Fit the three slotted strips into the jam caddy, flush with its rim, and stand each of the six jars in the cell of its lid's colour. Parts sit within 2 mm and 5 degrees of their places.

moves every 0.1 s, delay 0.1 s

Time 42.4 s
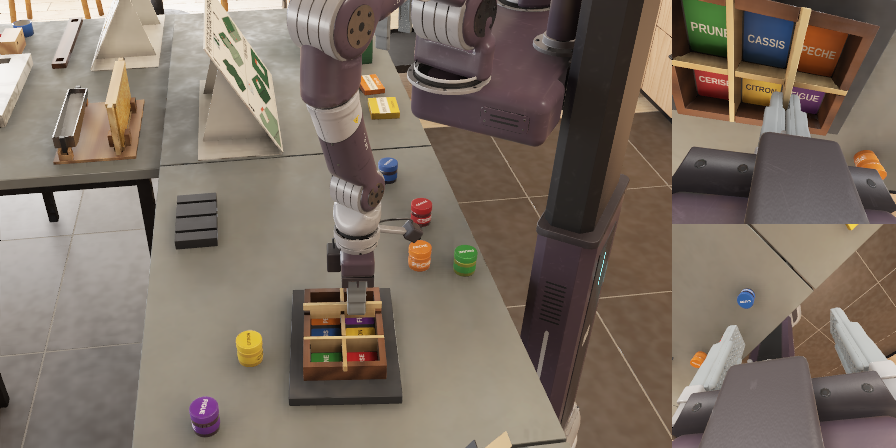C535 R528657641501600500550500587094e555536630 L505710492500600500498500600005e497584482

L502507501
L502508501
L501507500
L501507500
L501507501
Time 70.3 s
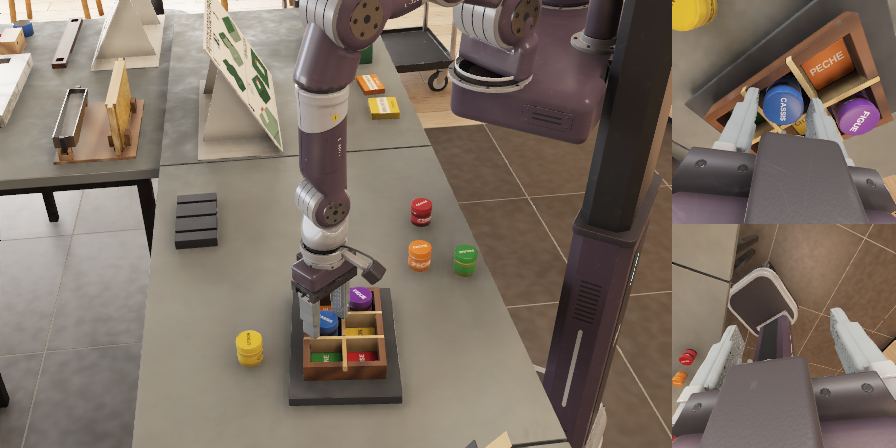C535 R580657671501600499579500561094e591535647 L492710484501600500570500572052e500584490

hold
L501489500
L498478500
L485475498
L471478495500500500512
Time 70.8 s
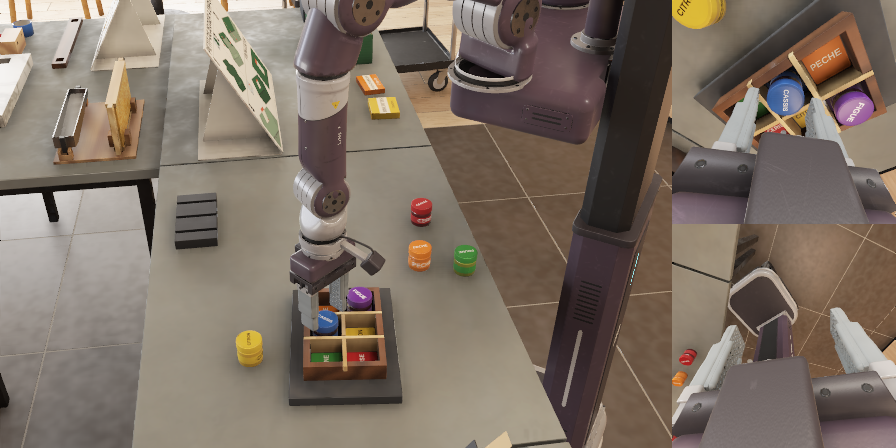C535 R580657671501600499579500561094e591535647 L492706484500600500570500572052e501580491

L459486493
L454495492
L454504492
L458509492
L471513494
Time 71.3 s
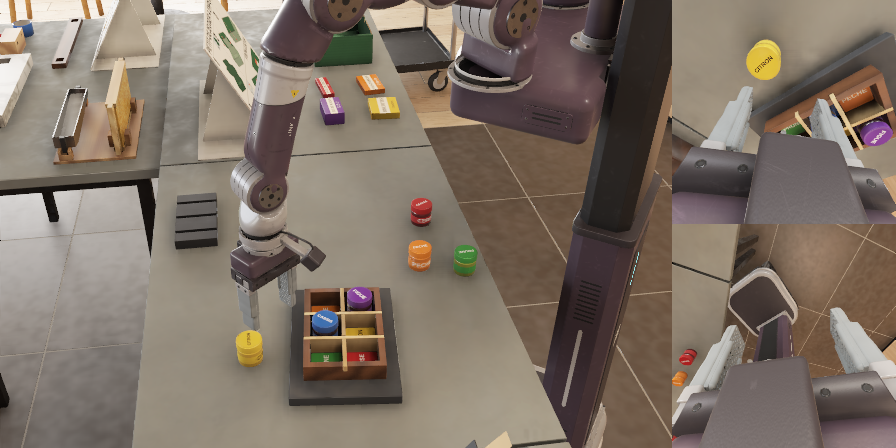C535 R580657671501600499579500561094e591535647 L469702480501600500570499572064e495580495

L485515497
L495510499
L500503500500500501500
hold
hold
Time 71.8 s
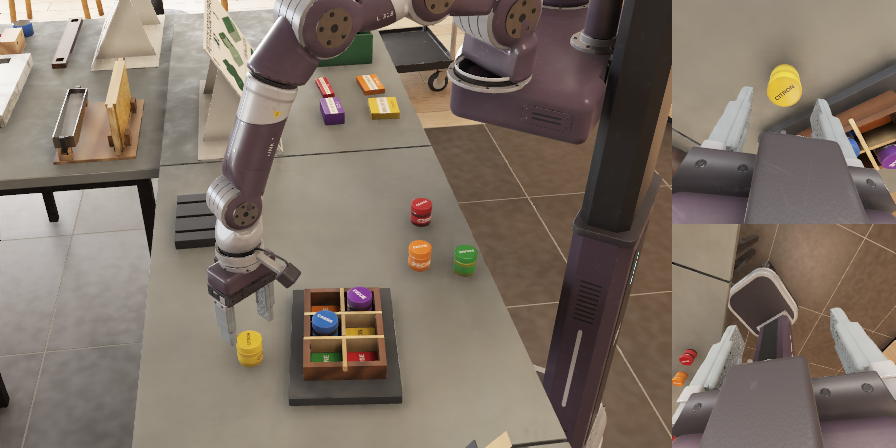C535 R580657671501600499579500561094e591535647 L462707478501600500570499572064e492589496

hold
hold
L501510501
L500520501
L501521501
L501514500
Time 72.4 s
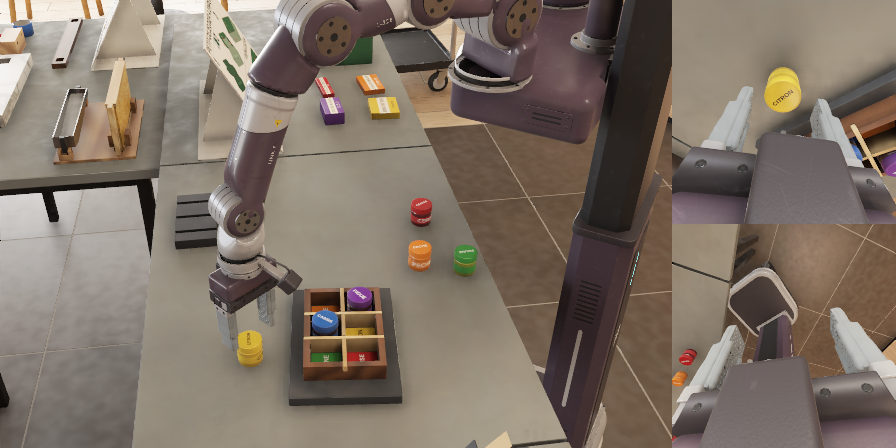C535 R580657671501600499579500561094e591535647 L462711479501600500570499572064e491593495

L501507500
hold
hold
L502499501500500500460
L501499501500500500460
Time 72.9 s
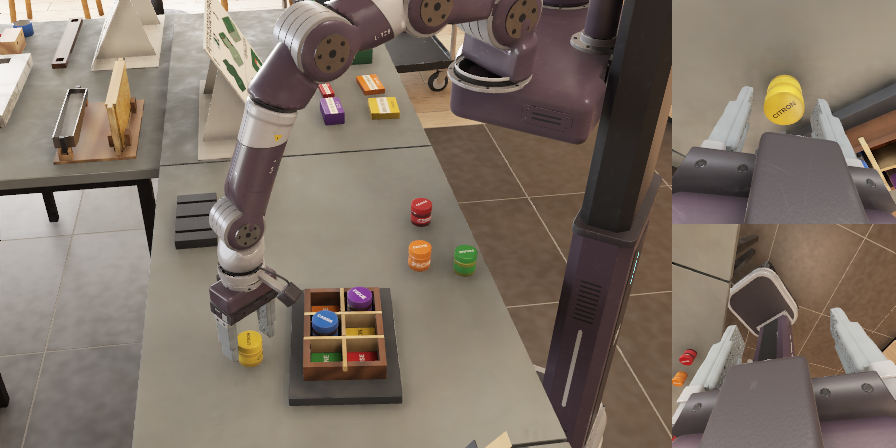C535 R580657671501600499579500561094e591535647 L462715478500600500570500572064e491597495

L501499500500500500460
L501499500500500500460
hold
hold
L501488501
L502477501
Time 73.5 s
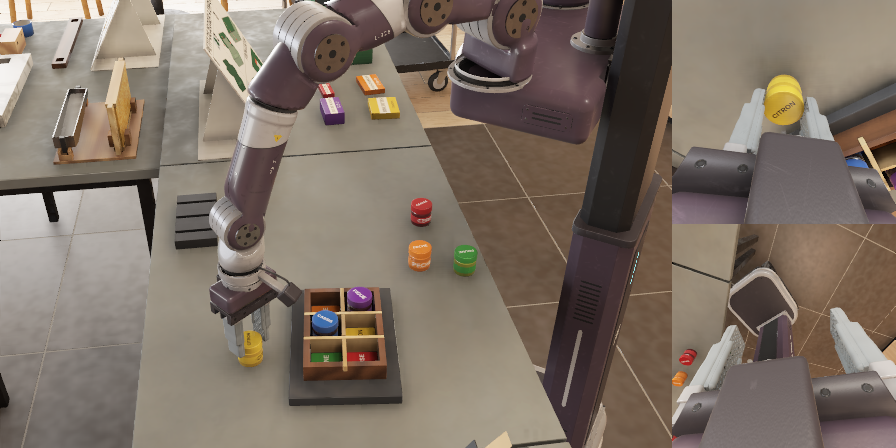C535 R580657671501600499579500561094e591535647 L462715478501600500570499572040e491597495

L506465501
L513459502
L524460503
L534467505
L542477506
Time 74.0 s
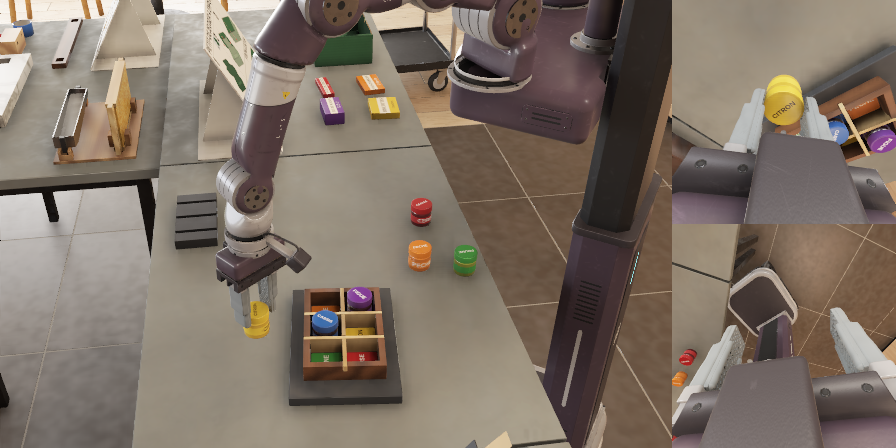C535 R580657671501600499579500561094e591535647 L467699479500600500570500572040e495579496

L548487506
L550495507
L550499507
L548503507
L545506506
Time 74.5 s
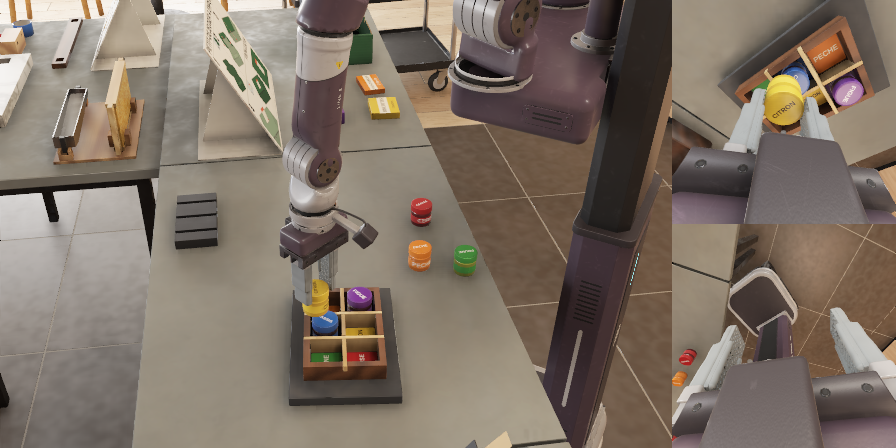C535 R580657671501600499579500561094e591535647 L492693483500600500570500572040e505568493

L534510505
L520512503500500500500
L509508501
hold
hold
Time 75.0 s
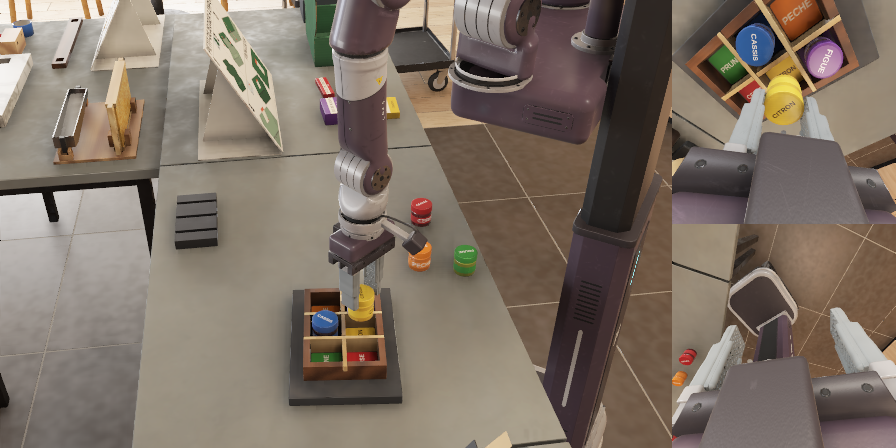C535 R580657671501600499579500561094e591535647 L506698485500600500570500572040e510571488

hold
L500509500
L500520500
L501525500
L500523500
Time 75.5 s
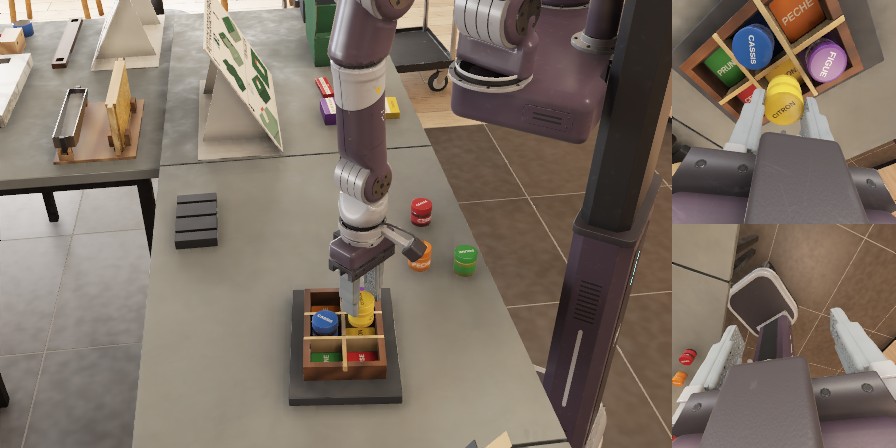C535 R580657671501600499579500561094e591535647 L506701485500600500570500572040e509575487

L500516500
L501508501
L501503501
L501502501
hold
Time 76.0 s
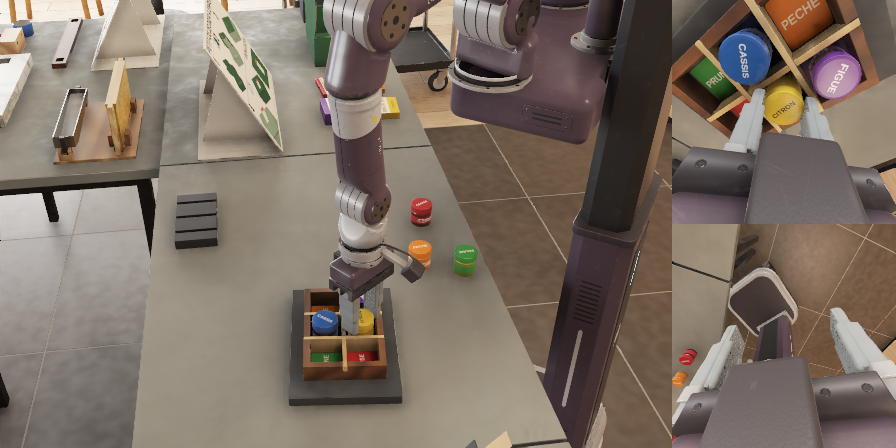C535 R580657671501600499579500561094e591535647 L506710485500600500570500572040e508583485

L500500500
hold
hold
L501500500500500500512
hold
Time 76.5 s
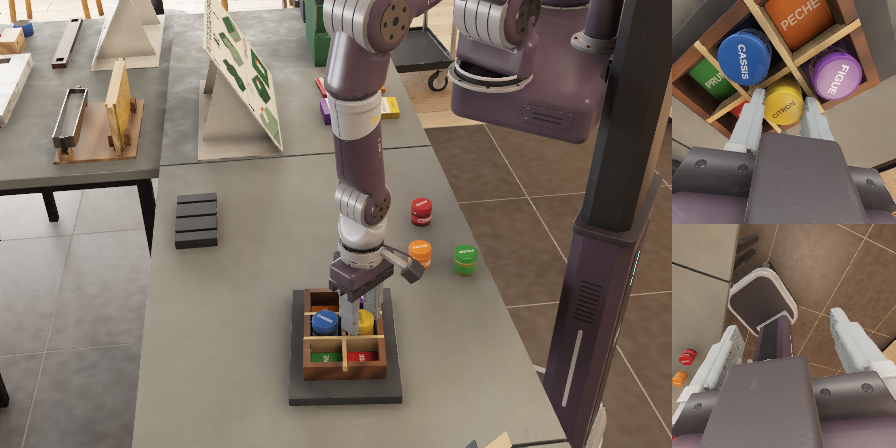C535 R580657671501600499579500561094e591535647 L506710485500600500570500572040e507583485

hold
hold
hold
hold
L500494501
L500487501
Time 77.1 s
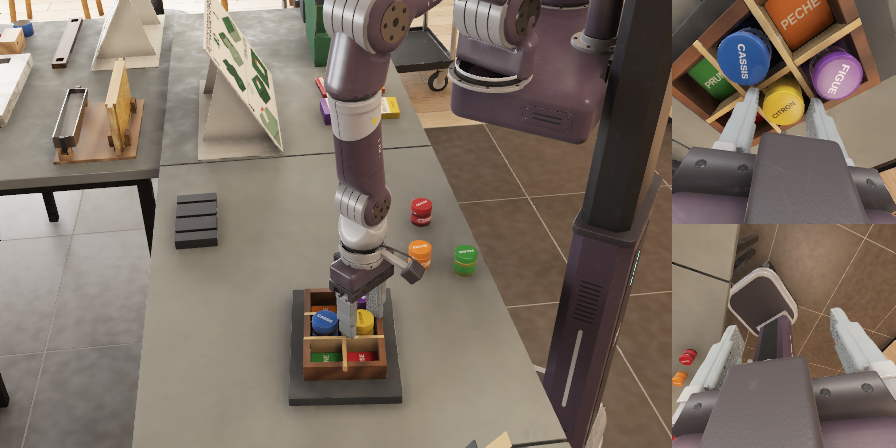C535 R580657671501600499579500561094e591535647 L507710485501600500570499572052e507584485

L500477500
L501470500
L501472500
L501478500
L500487500500500500500
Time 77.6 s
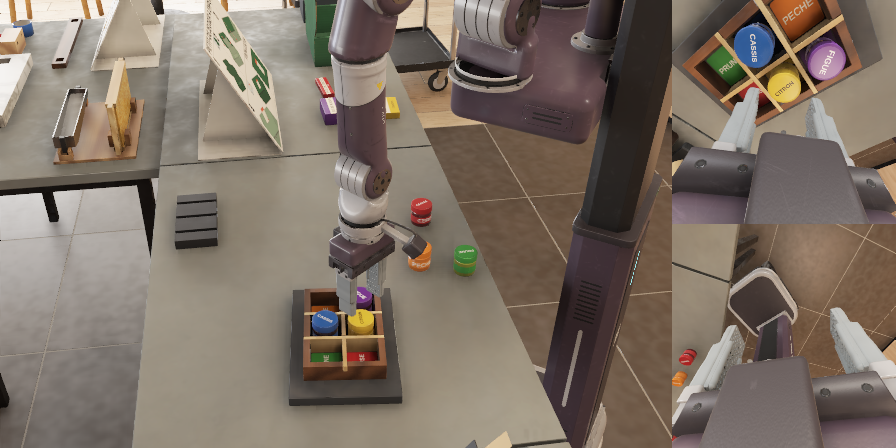C535 R580657671501600499579500561094e591535647 L506698485500600500570500572052e510572487

hold
hold
hold
L501499501 B499500500
B492498505
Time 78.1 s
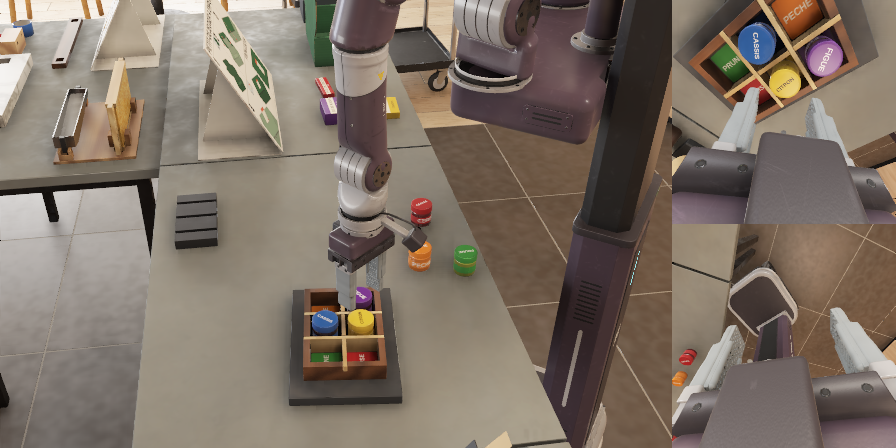C535 R580657671501600499579500561094e591535647 L506696484500600500570500572052e511569488

B479496513
B465493521
B453490528
B446488534
B442487536
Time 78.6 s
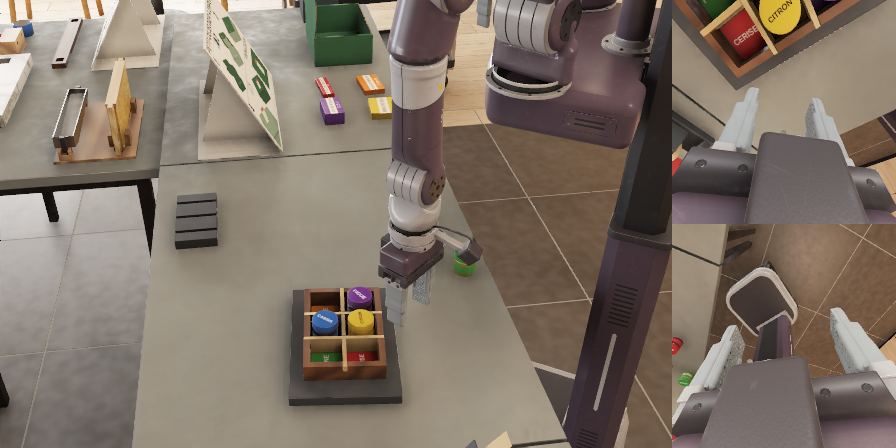C535 R589656665501600499575500567094e600534642 L529696474501600500565500576052e529569479

B443487535
B449489531
B459491526
B472494518
B486497509
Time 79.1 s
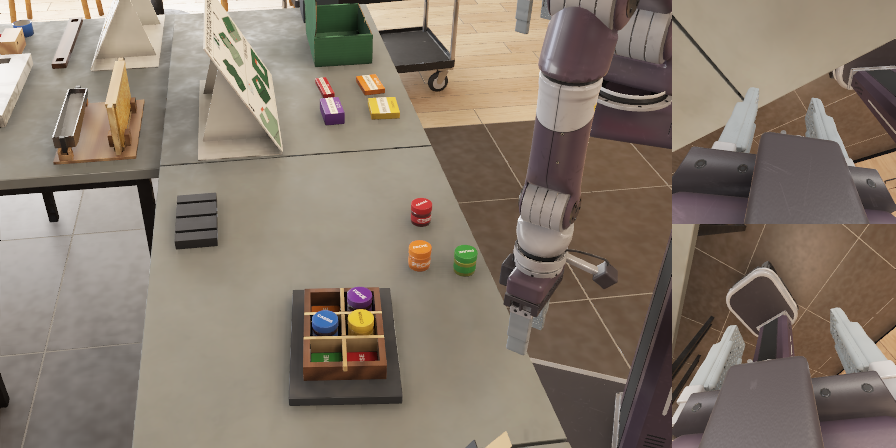C535 R605656656501600500567500575094e618535635 L567696459500600500555500583052e567569465

hold
hold
hold
hold
hold
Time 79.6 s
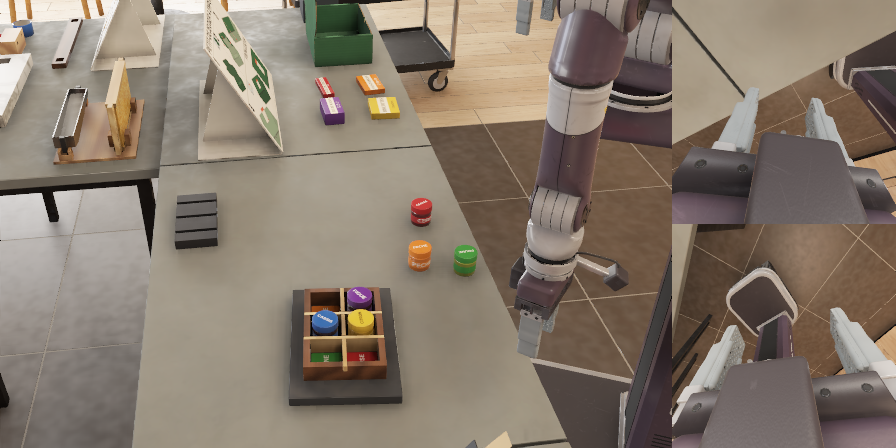C535 R605657656501600499566500575094e620535634 L568696459501600500555500584052e572569463

hold
hold
hold
L497500512500501500512
L496500525500502500500
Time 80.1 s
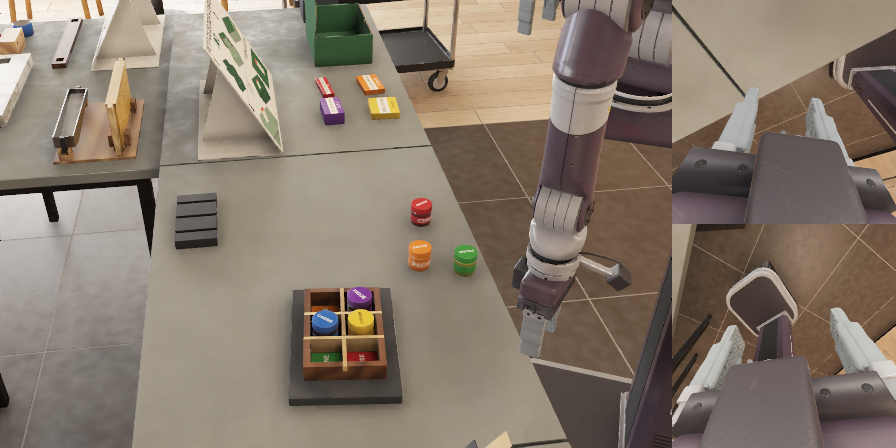C535 R605657656501600499566500575094e621535634 L569696459500600500555500584052e572569463

L494501539500503500500
L492502548500503500500
L490502552500504501500
L490502553501504501500
L490502554501504501500
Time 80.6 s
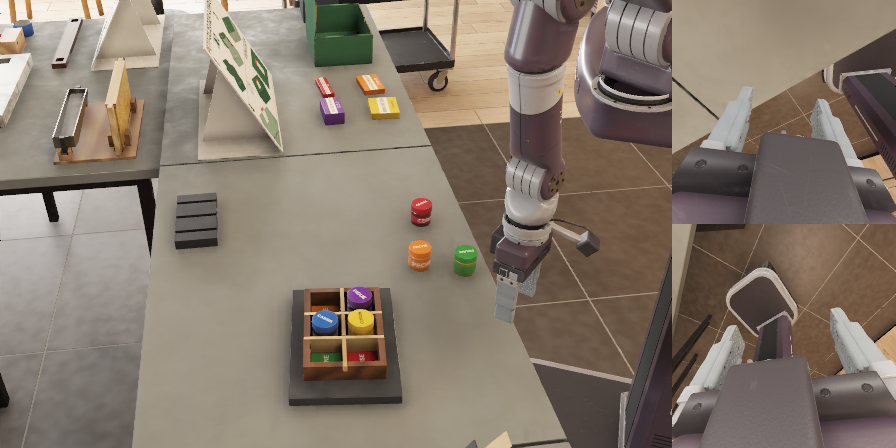C535 R605657656501600500566500575094e620535634 L564697482501600499560500580064e560570476

L491502554501504500500
L491502554501504500500
L491502554502504501500
L491503554502504501500
L491504554502504501500
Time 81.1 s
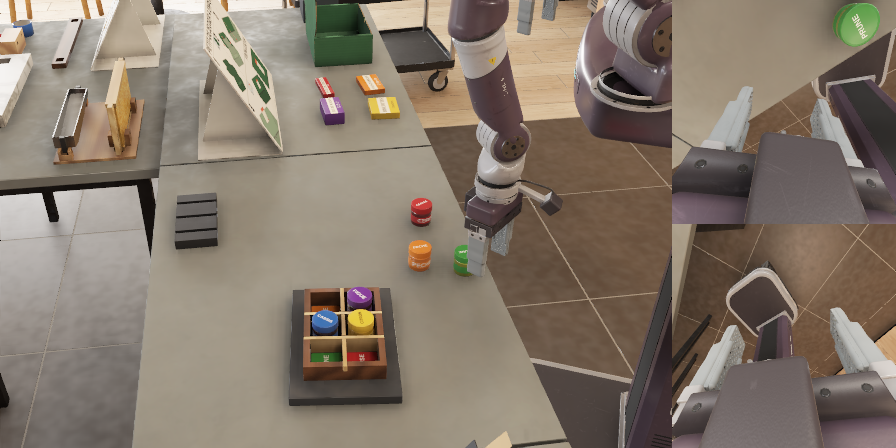C535 R605657656501600500566500575094e620535634 L559699510501600499565500576064e546573505

L491507553502504500500
L491511549502504500500
L494515535
L497516521
L499511509501501500500
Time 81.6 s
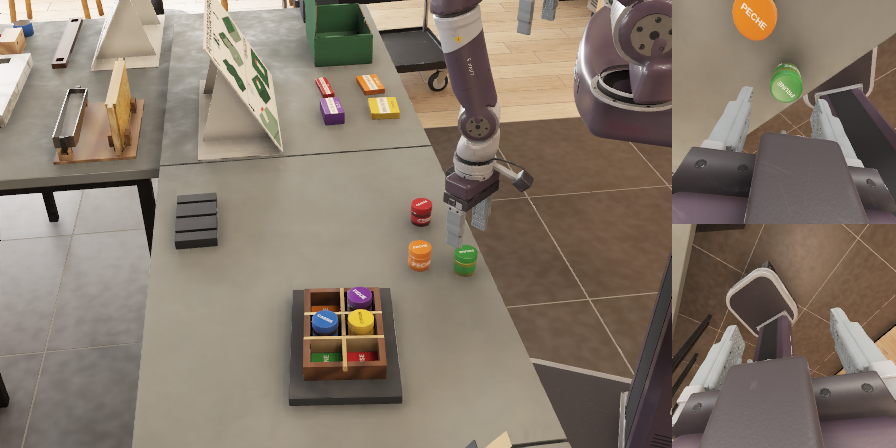C535 R605657657501600499566500575094e620535634 L555705533501600499569500572064e544578535

hold
hold
L500499500501500501500
hold
hold
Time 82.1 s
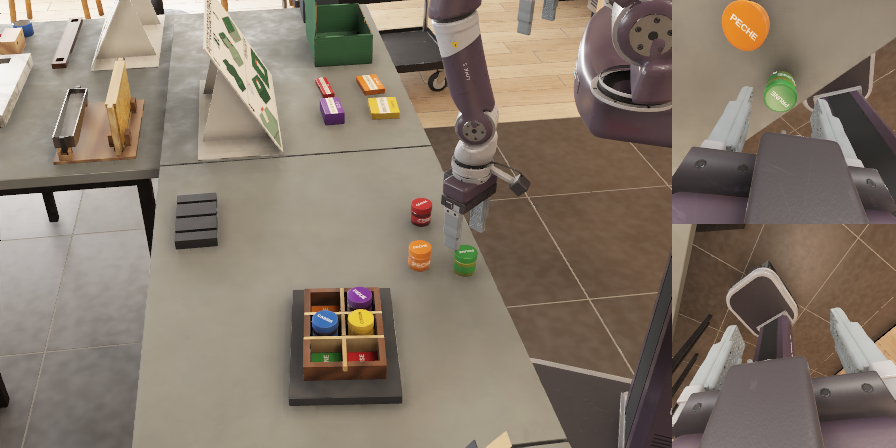C535 R605657656501600499566500575094e620535634 L555707535500600500570500571064e544580538

hold
hold
L501500498
hold
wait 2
L502505497
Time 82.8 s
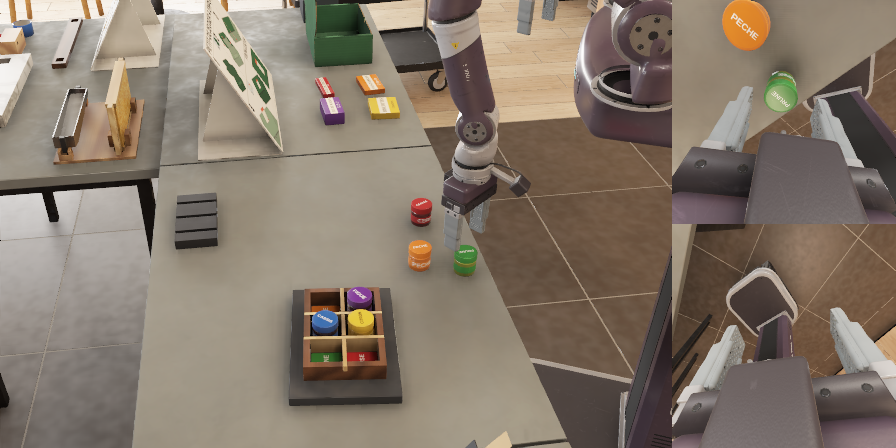C535 R605657656501600499566500575094e620535634 L555707535500600500570500571064e544581537

L503512494
L503517494
L503518496
L502514497
L501508499
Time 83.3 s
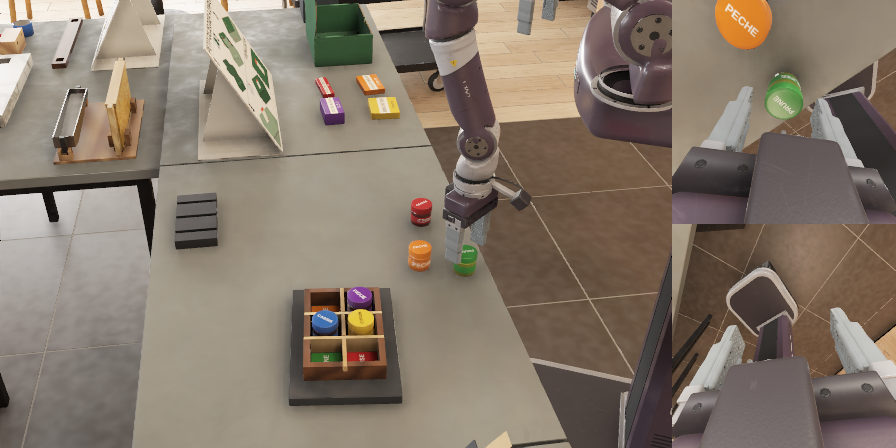C535 R605657656501600499566500575094e620535634 L555713533500600500570500571064e542588536

L501503500
hold
hold
L501499499500500500460
L501499499500500500460
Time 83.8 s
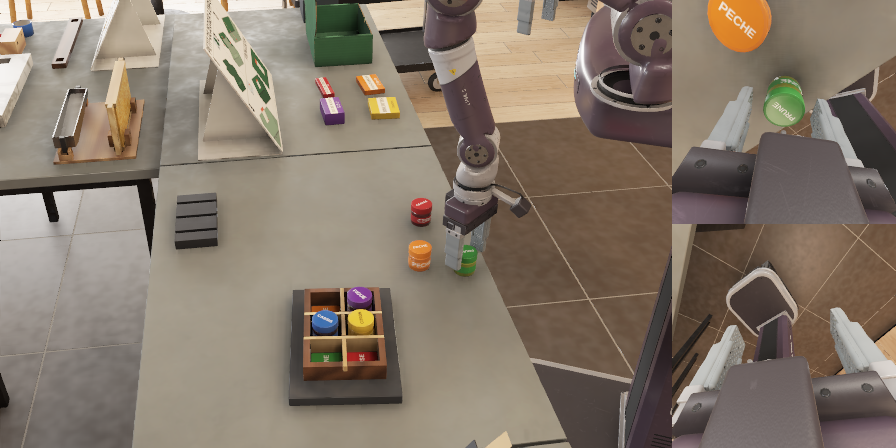C535 R605657657501600499566500575094e620535634 L556716533500600500570500571064e542590536

L501499499500500500460
L500500499500500500490
L500499500500500500490
L501499500500500500490
hold
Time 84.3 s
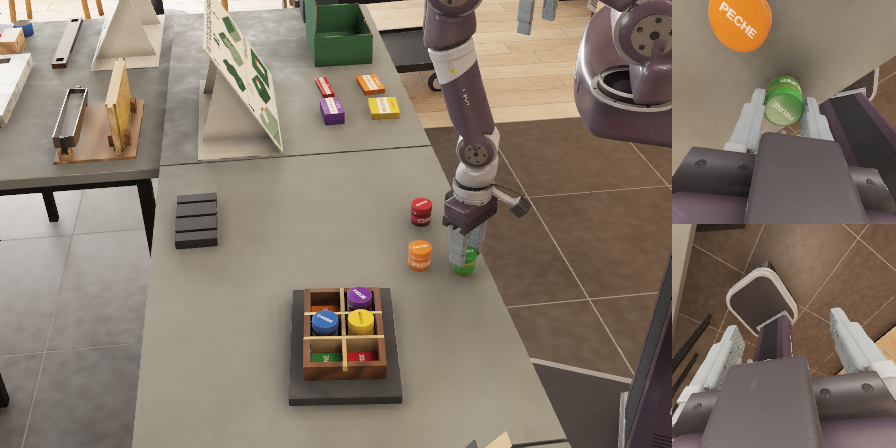C535 R605657656501600499566500575094e620535634 L556716533500600500570500571040e542590535

hold
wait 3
L500488499
L499474498
L495461494
L489455488
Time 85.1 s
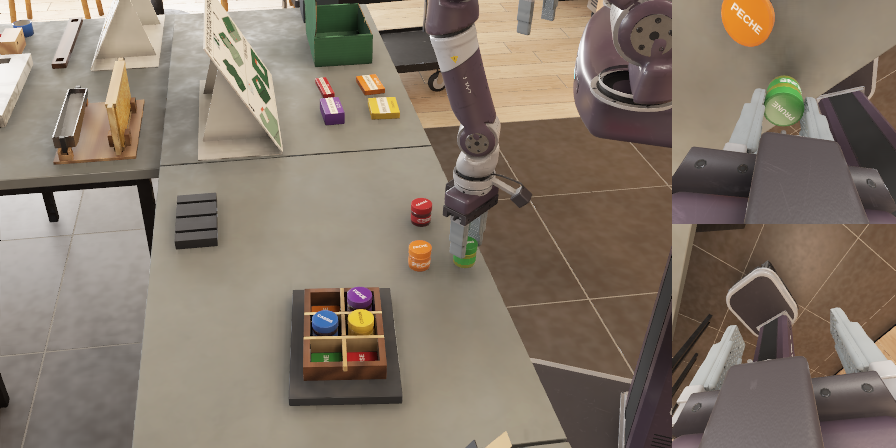C535 R605657657501600499566500575094e620535634 L555709532500600500570500571040e543585535

L480460478
L470470470
L464482464
L461491461
L460497461
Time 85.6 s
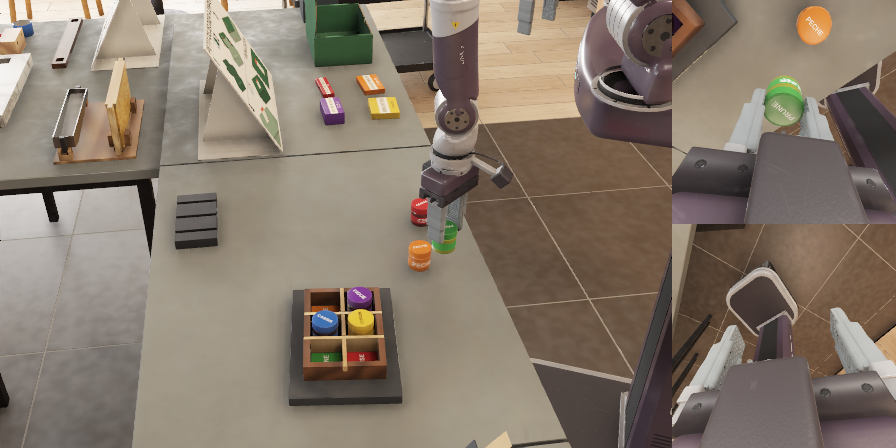C535 R605657656501600499566500575094e620535634 L541693518501600501570499571040e545566519

Re500500501 L460498461e499506472
L459498461
L461498460
L461498460
L461499460
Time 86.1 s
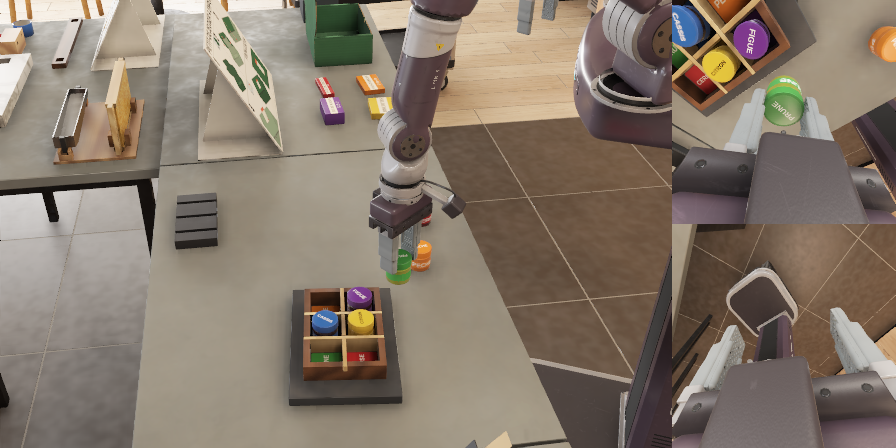C535 R605657656501600499566500575094e620535635 L520692498501600501570498571040e543569504

L461500460
L461500460498500501500
L461502461
L464506463
L473510472
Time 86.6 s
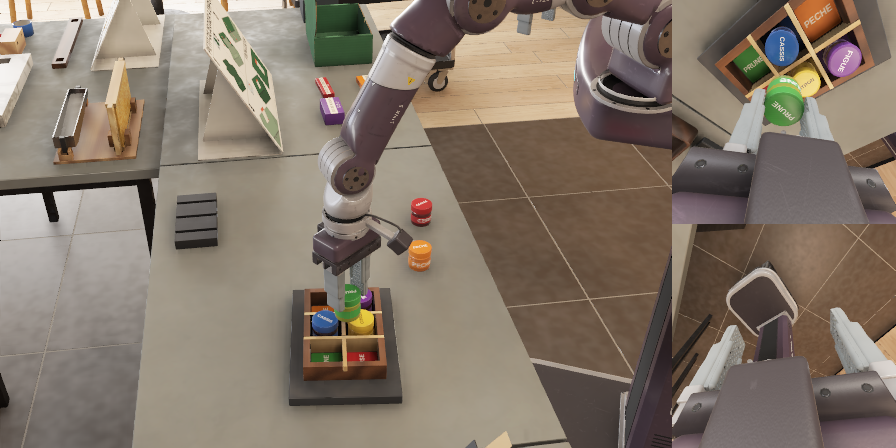C535 R605657656501600499566500575094e620535635 L501693479501600500570499571040e540580493

L483512482
L492508491
hold
hold
hold
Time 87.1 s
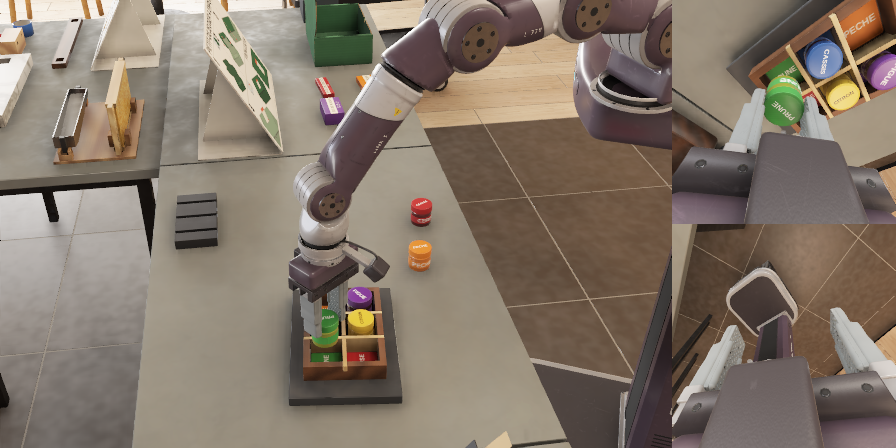C535 R605657656501600499566500575094e620535635 L493698471500600500570500571040e538591489

hold
hold
L501509500
L501520500
L501525500
L501524500
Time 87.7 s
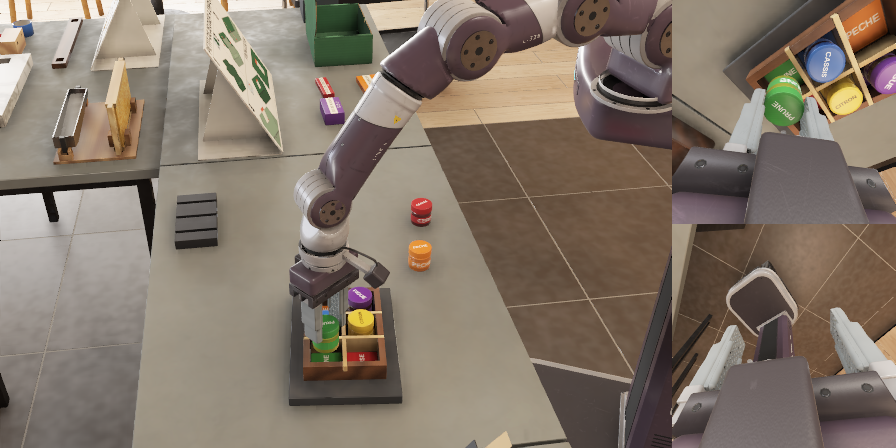C535 R605657656501600499566500575094e620535635 L493702471501600500570500571040e537595489

L502517500
L501509500
L501503500
L501502501
hold
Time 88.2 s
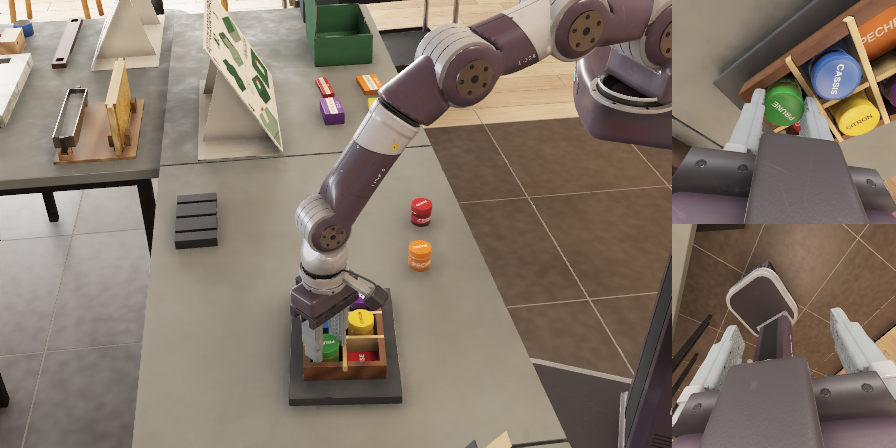C535 R605657656501600499566500575094e620535635 L492710470500600500570500571040e537603488

hold
hold
L501500500500500500512
hold
hold
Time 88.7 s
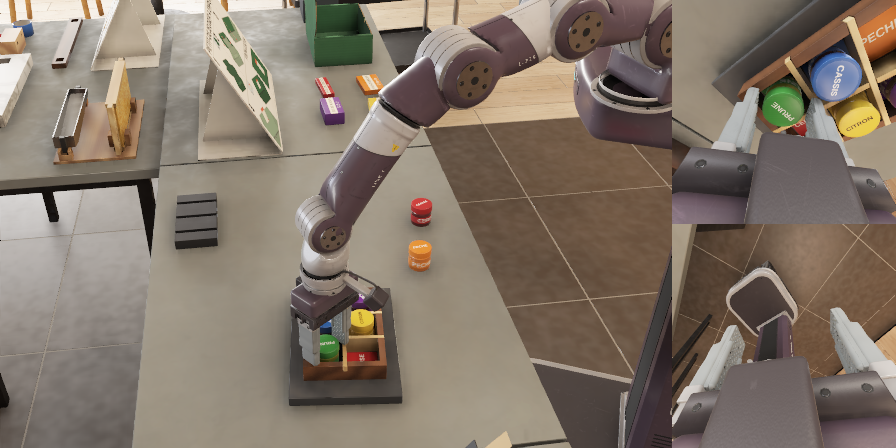C535 R605657656501600499566500575094e620535635 L493711471500600500570500571052e537603489

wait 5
L501499501
hold
hold
hold
L502488500
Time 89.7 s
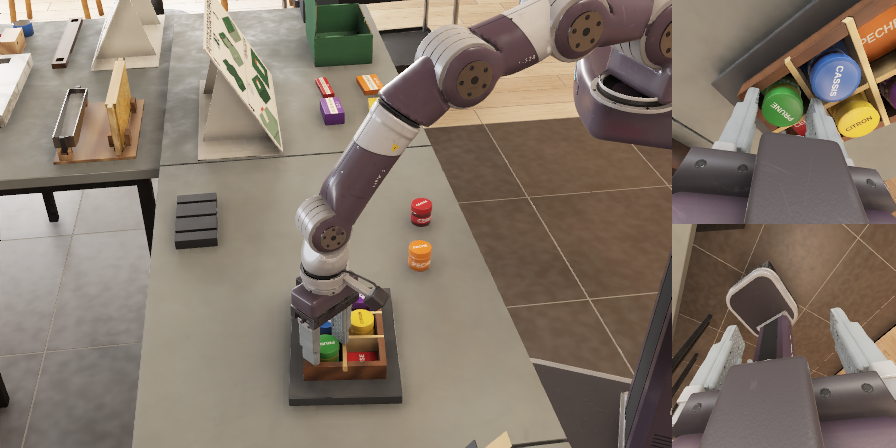C535 R605657656501600499566500575094e620535635 L493711471500600500570500571052e537603489

L503477503
L511473516
L520477531501500500512
L526484541
L528492544
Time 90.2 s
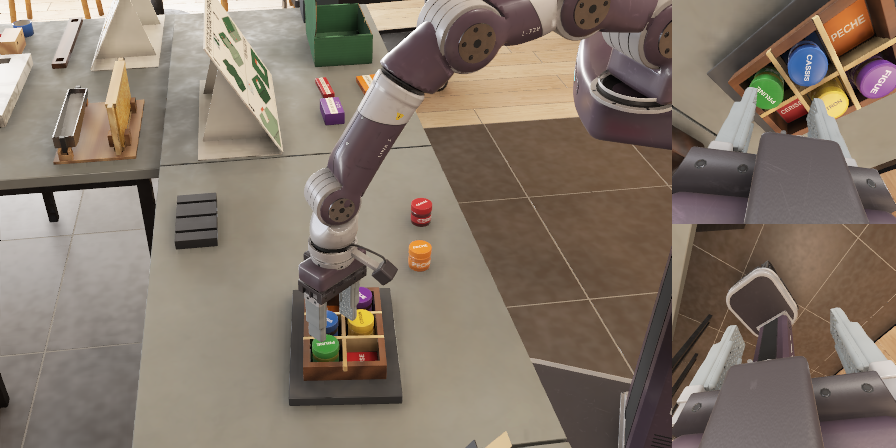C535 R605657656501600500566500575094e620535635 L497702477500600500570500571064e537590492

L529497546
L529499546
L529499546
L529499545
L529499546
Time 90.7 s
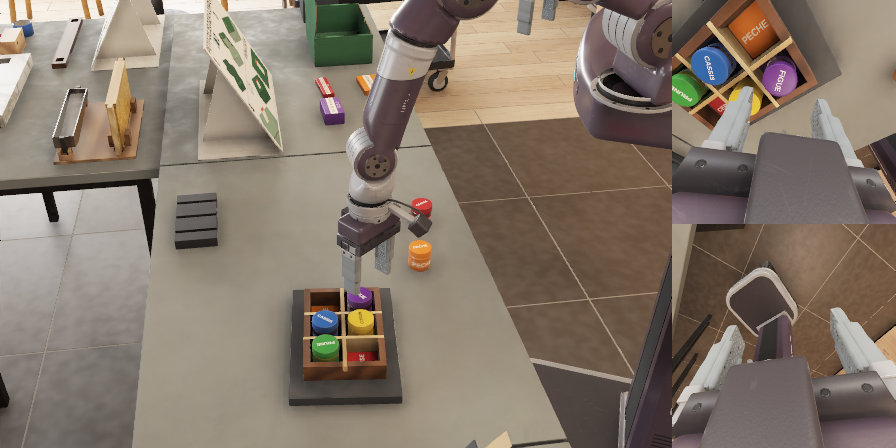C535 R605657656501600500566500575094e620535635 L511700501500600500570501572064e539579505

L529500546
L529501546
L529502545
L528505544
L527509541
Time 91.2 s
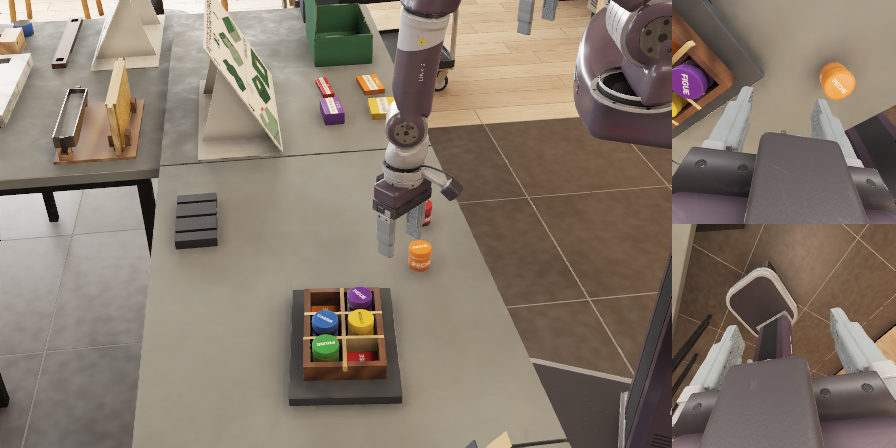C535 R605657656501600499566500575094e620535635 L526700525500600499570501572064e541575523

L520513530
L513515518
Re500500501 L506510508e504511508
L502503502
hold
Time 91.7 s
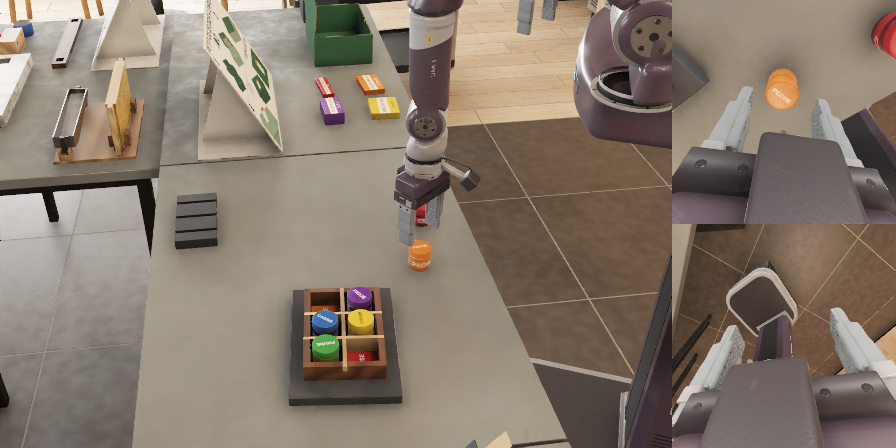C535 R605657657501600499566500575094e620535635 L535706538500600500570500572064e543580536

hold
hold
hold
L502506498
L504513496
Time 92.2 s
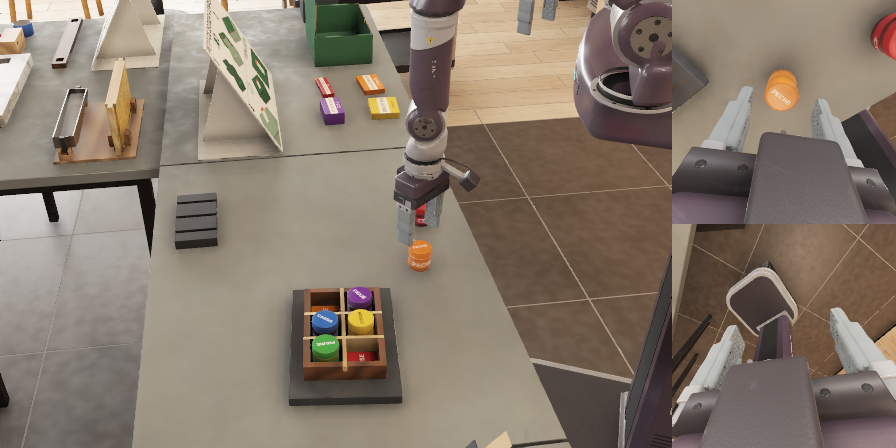C535 R605657657501600499566500575094e620535635 L535706538500600500570500571064e543580536

L504517495
L502517497
L502513498
L501508499
Le512506496
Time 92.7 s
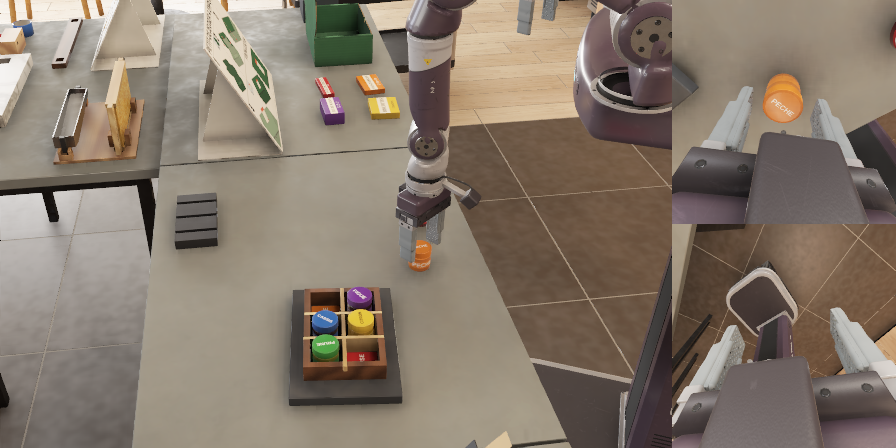C535 R605657656501600499566500575094e620535635 L536715537500600500570500571064e541588535

Le513503497
Le512501497
L500499500500500500460
L500500500500500500460
L500500500500500500460
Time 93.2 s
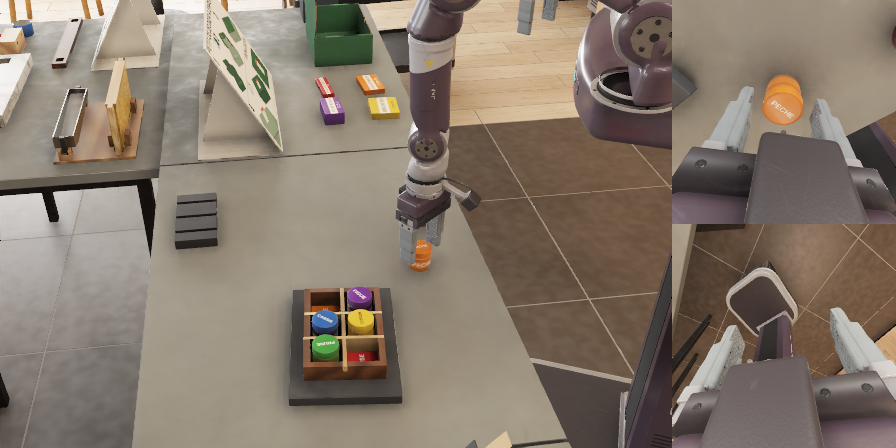C535 R605657656501600499566500575094e620535635 L536715537500600500570500572047e542589535

Re500500501 L501499499500500500460e510501497
hold
hold
hold
hold
L500489500
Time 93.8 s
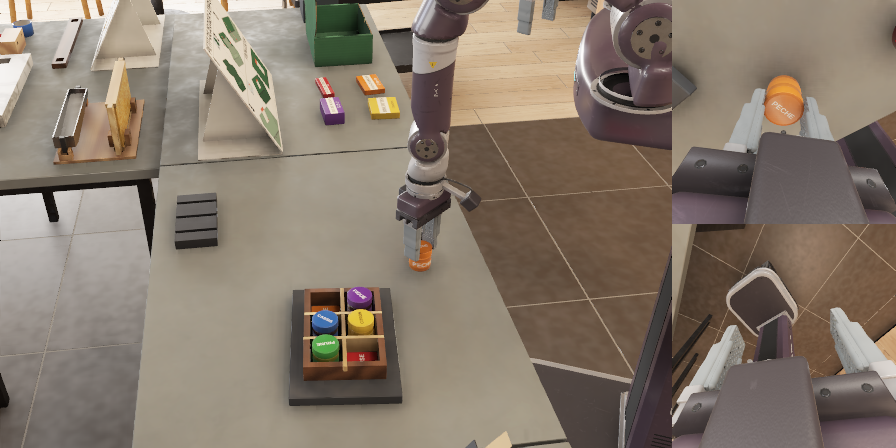C535 R605657657501600499566500575094e620534635 L536715537501600500570500572040e544589534

L500477499e510479498
L497465496e515469492
Re499499500 L492458491e514464488
L482460483
L474469475
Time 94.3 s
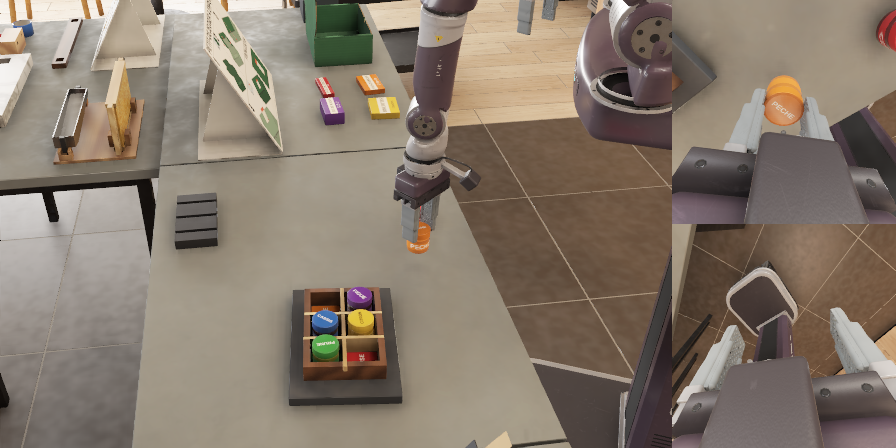C535 R605657657501600499566500575094e620534635 L534702535500600500570500571040e549577532

L467480470
L463488466
L463495465
L463498465
L463500465
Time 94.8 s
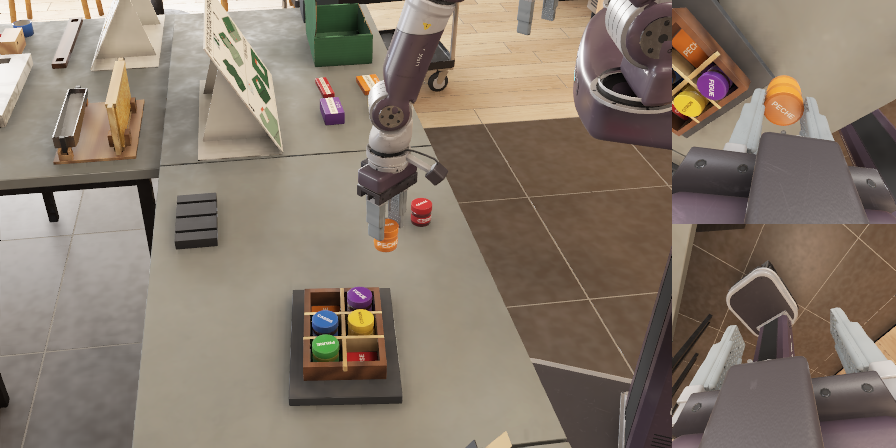C535 R605657656501600499566500575094e620534635 L519692522501600501570499571040e546572519

L463501465
L464503466
L466506469
L475510476
L485512485
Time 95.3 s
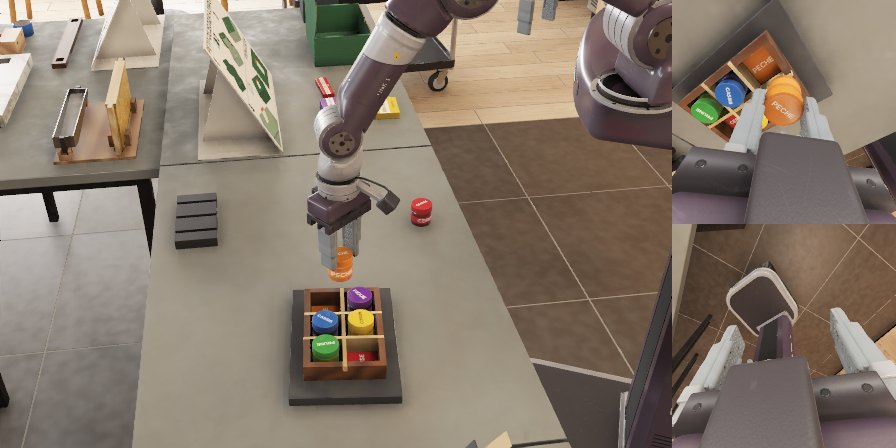C535 R605657656501600499566500575094e620534635 L499694504501600501570499571040e539583508

L493507493
L498502498
hold
hold
L501509500500499500500
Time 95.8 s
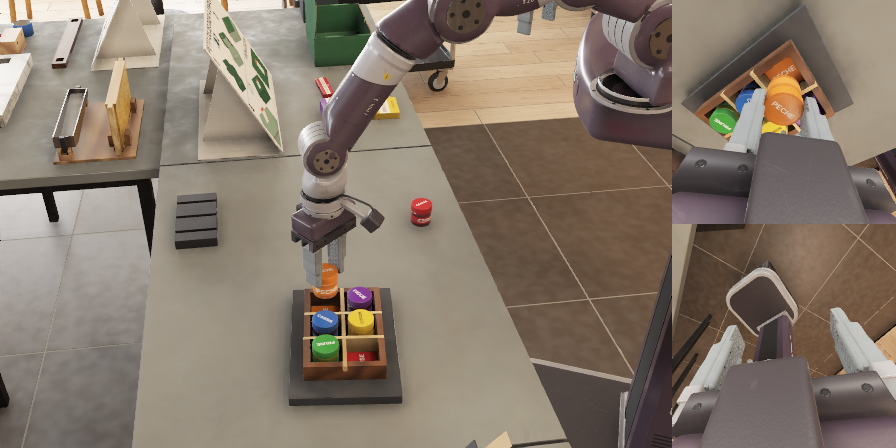C535 R605657656501600499566500575094e620534635 L493698499501600500570499571040e538588506

L500520500
L500526500
L501524500
L501516500
L501508500
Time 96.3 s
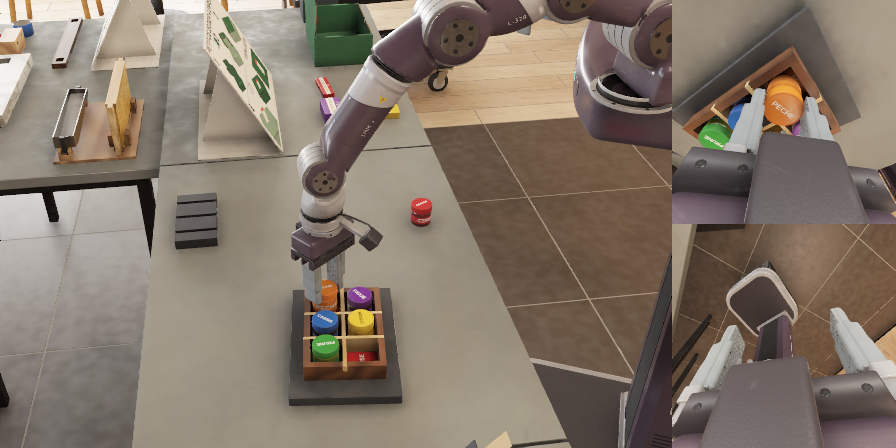C535 R605657656501600499566500575094e620534635 L492708499501600500569499572040e536597506

L501503500
L502503500
hold
hold
L501500500500500500512
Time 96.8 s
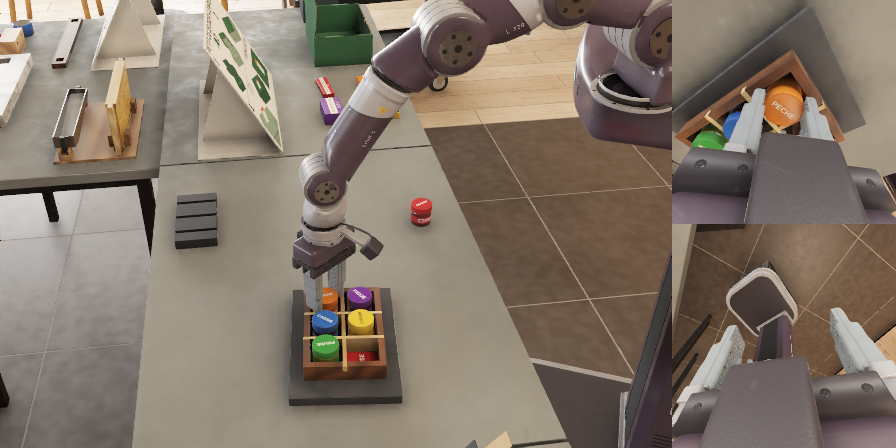C535 R605657656501600499566500575094e620534635 L492710499500600500569500572040e536600506

hold
hold
hold
hold
hold
L501487500
